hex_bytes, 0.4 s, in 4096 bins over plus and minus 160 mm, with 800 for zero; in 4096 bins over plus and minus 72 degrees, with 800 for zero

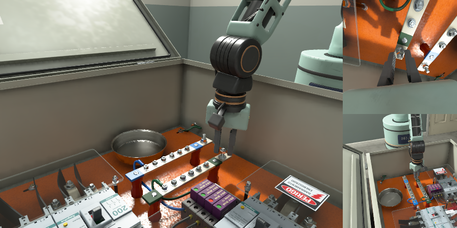R 128 304 474, 0 100 0, -94 0 33, 19. Camera 1005, 1 39 92, 100 -2 0

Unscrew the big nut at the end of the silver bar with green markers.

7FB7F87F87FF800D41C1F
